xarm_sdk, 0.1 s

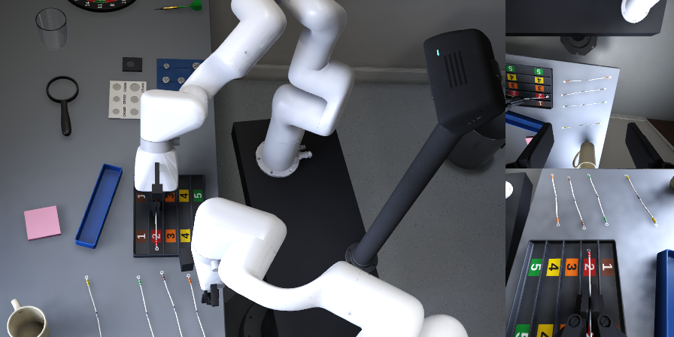R 430 -142 64, 7 57 -82, 99 -12 0, 2. L 370 130 271, 0 0 -100, 0 100 0, 89. Camera 553 624 1612, -21 -46 -86, -97 19 13
right.set_servo_cartesian([429.9, -142.1, 64.5, 179.9, -35.3, 83.3])
right.set_gripper_position(23)
left.set_servo_cartesian([369.6, 130.0, 270.8, 180.0, 0.0, 180.0])
left.set_gripper_position(850)

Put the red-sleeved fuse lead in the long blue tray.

right.set_servo_cartesian([440.0, -145.2, 109.8, 180.1, -35.0, 82.3])
right.set_gripper_position(4)
left.set_servo_cartesian([369.5, 129.9, 270.9, 180.0, 0.0, 180.0])
